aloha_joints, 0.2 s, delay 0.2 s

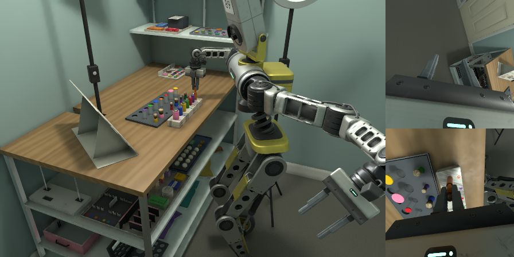R joints 114 117 -113 123 -99 95 -55, 233 -475 915, 0 0 -100, -89 45 0, 11. L joints 85 129 -74 50 128 -88 -37, 62 757 1088, 71 4 -70, 45 -80 41, 50. Torso joints 404. Base. Camera 360 1239 1606, -6 -87 -49, -100 7 0
[1.477, 2.246, -1.283, 0.867, 2.241, -1.536, -0.644, 0.46, 1.984, 2.038, -1.965, 2.152, -1.736, 1.650, -0.961, 0.10, 0.404, 0.000, 0.000, 0.000]

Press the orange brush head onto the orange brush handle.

[1.475, 2.250, -1.281, 0.877, 2.241, -1.533, -0.639, 0.46, 1.966, 2.036, -2.002, 2.141, -1.756, 1.602, -0.964, 0.00, 0.404, 0.000, 0.000, 0.000]
